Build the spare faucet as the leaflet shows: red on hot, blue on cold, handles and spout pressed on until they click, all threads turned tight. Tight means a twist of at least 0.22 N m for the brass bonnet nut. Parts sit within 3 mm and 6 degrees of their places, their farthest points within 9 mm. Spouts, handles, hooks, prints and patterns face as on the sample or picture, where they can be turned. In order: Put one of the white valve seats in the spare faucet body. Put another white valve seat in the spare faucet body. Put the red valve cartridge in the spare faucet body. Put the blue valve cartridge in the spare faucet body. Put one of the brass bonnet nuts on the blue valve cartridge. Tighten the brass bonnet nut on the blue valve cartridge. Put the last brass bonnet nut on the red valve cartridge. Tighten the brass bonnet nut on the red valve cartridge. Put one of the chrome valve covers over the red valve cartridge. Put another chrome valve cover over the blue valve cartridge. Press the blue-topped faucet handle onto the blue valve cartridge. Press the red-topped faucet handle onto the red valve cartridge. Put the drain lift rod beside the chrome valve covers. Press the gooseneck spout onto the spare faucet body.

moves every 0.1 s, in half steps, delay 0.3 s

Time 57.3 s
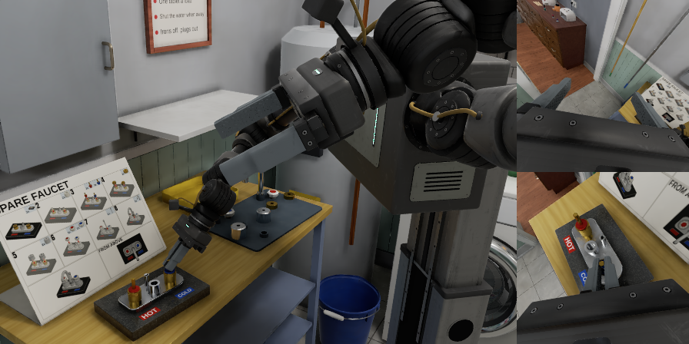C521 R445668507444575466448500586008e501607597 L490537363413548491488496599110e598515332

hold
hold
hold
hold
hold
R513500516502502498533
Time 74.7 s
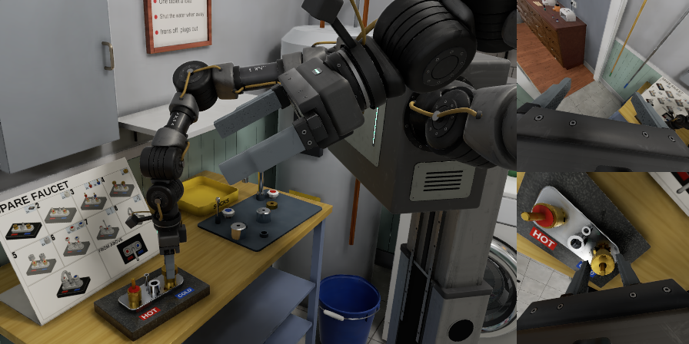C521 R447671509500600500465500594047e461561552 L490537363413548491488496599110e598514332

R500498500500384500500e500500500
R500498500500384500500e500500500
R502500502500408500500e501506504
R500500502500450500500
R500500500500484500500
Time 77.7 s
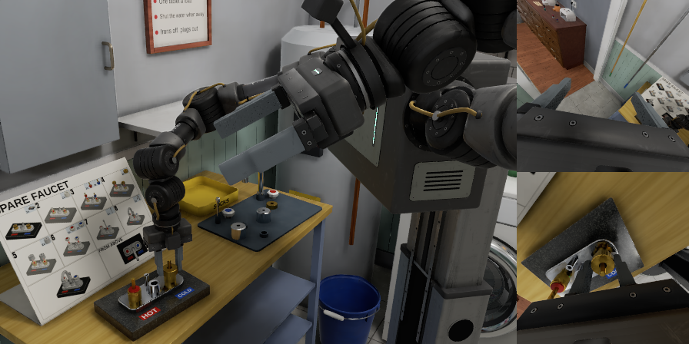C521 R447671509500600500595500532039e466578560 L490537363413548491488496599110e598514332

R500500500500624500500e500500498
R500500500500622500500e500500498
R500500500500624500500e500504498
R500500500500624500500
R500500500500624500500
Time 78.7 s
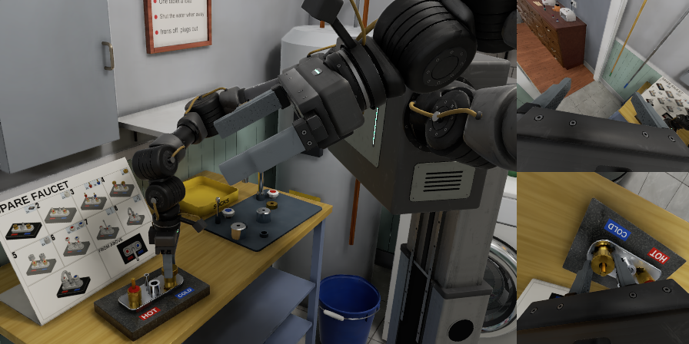C521 R447672509500600500496500400039e468582561 L490537363413548491488496599110e598514332

hold
R500500500500500500510
R500500500500500500508
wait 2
R500500500500474500500e496488499
R500500500500430500500
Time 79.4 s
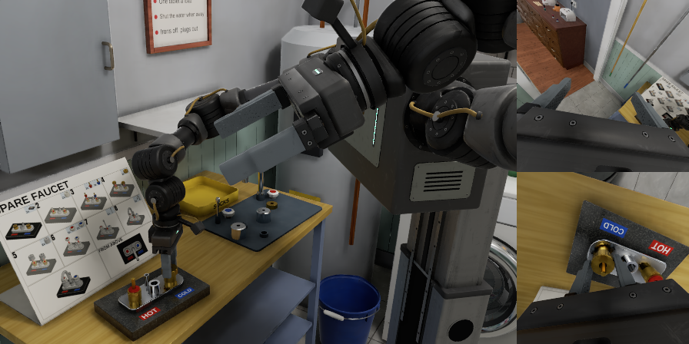C521 R447672509500600500489500401043e468583561 L490537363413548491488496599110e598514332

R500500500500394500500
R500500500500380500500
R500498500500378500500e489472494
R500498500500378500500
R500500500500378500500
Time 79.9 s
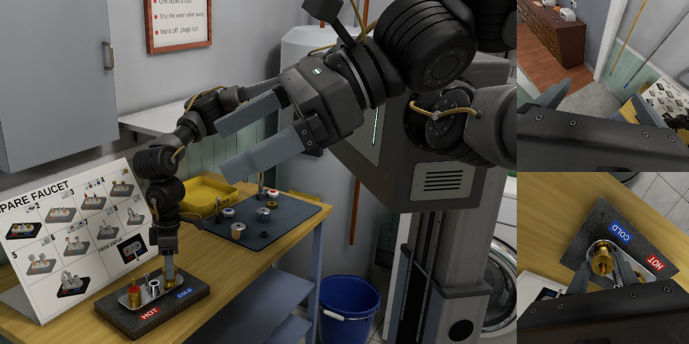C521 R447672508500600500528500404047e467580560 L490537363413548491488496599110e598514332

R500500500500378500500
R502500500500376500500e490470490
R500498500500378500500
R500500500500378500500
R500500500500378500500
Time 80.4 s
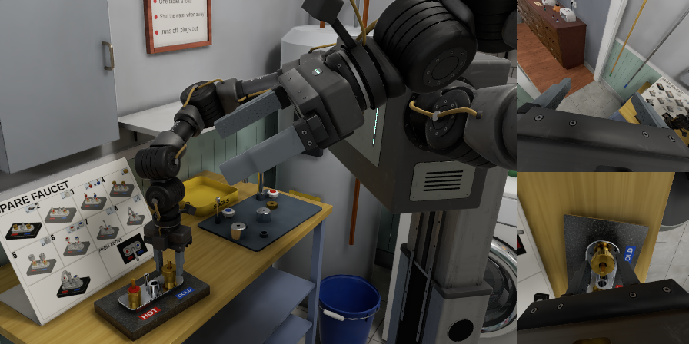C521 R447672508500600500597500475047e465574559 L490537363413548491488496599110e598514332

R500500500500378500500e491470485
R500500500500376500500
R500498500500378500500
R500498500500376500500
R500500502500376500500e496484490
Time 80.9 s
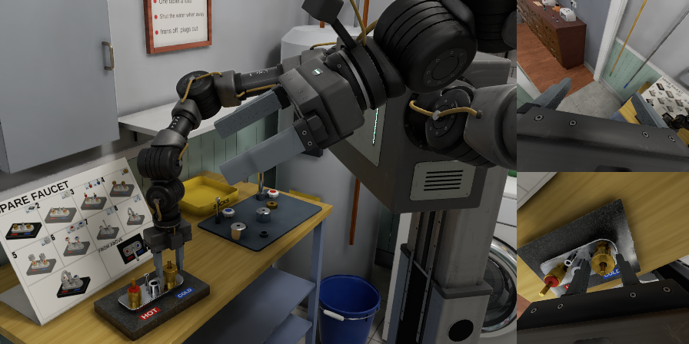C521 R447672508500600500563500578047e462566555 L490538363413548491488496599110e598514332

R500500502500376500500e500498500
R500500500500378500500e500502502
R500500500500378500500e500498498
R500500500500378500500e500500498
R500498500500378500500e500496500
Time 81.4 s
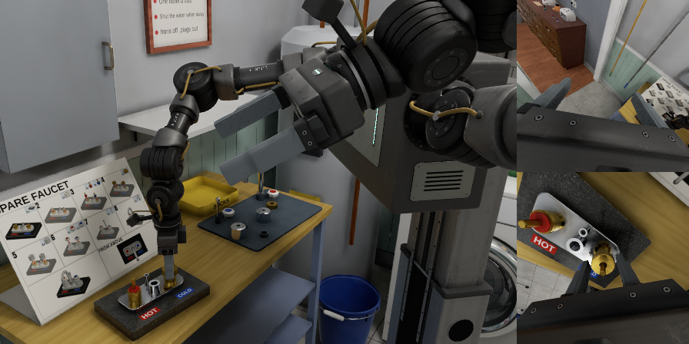C521 R447672508500600500474500597047e461562553 L490537362413548491488496599110e598514332

R500500500500378500500e500500500
R500500500500378500500e500504502
R500500502500402500500
R500500502500448500500
R500500500500482500500
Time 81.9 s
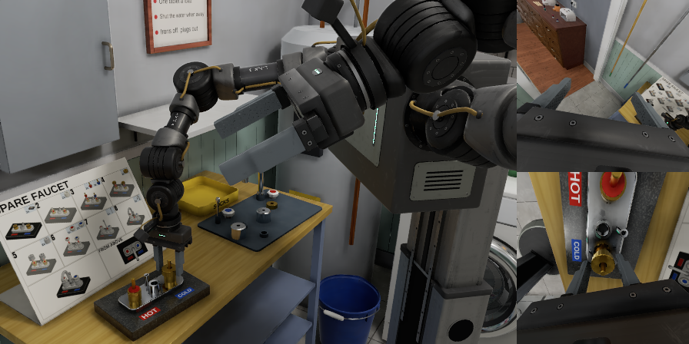C521 R447671508500600500404500527047e461562553 L490538363413548491488496599110e598514332

hold
R500500500
R500500500500502500483
hold
hold
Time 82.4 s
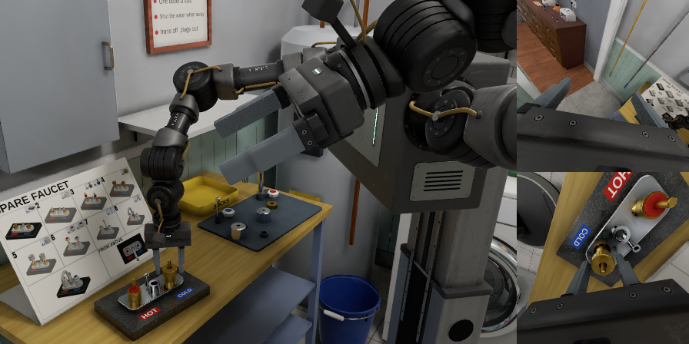C521 R447672509500600500402500482047e461562553 L490537363413548491488496599110e598514332

hold
R500500500500508500500
R500500500500546500500
R500500500500590500500
R500500500500616500500
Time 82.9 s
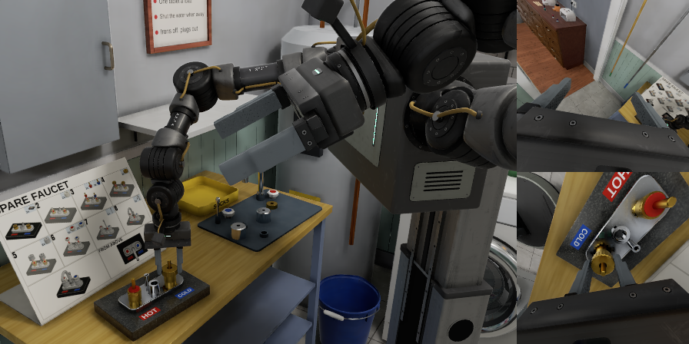C521 R447672508500600500401500483039e461562553 L490537363413548491488496599110e598514332

R500500500500622500500
R500500500500622500500
R500500500500622500500
R500500500500624500500
R500500500500624502500
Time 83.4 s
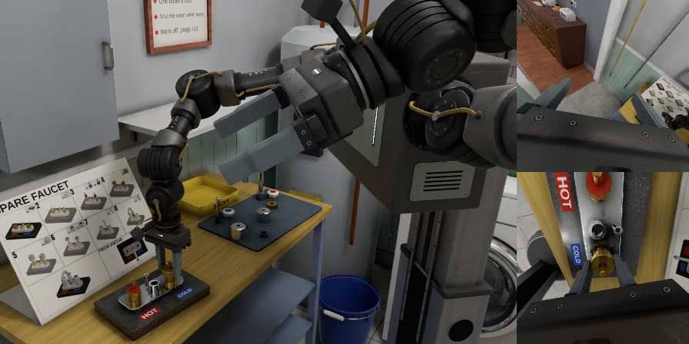C521 R447672508500600500419500559039e462567556 L490537363413548491488496599110e598514332

R502500500500624502500
R502500500500622502500
R502500500500622500500
R502500500498622500500e507518505
R502500500498622500500e503506504
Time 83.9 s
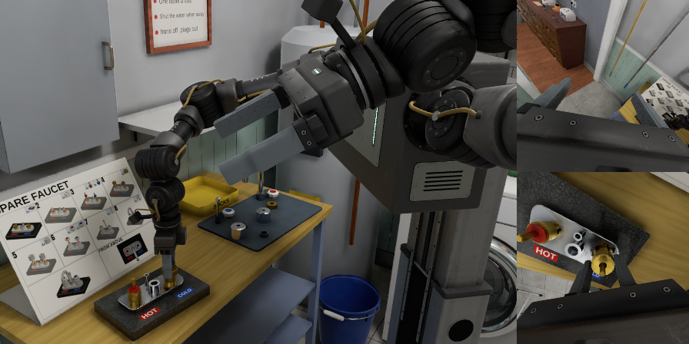C521 R447672509500600500511500599039e465575559 L490537363413548491488496599110e598514332

R502500500498622500500e500502502
R500500500498624500500e500502502
R500500500498622502500e500502502
R500500500500624502500e500500500
R500500500500624502500e500498500
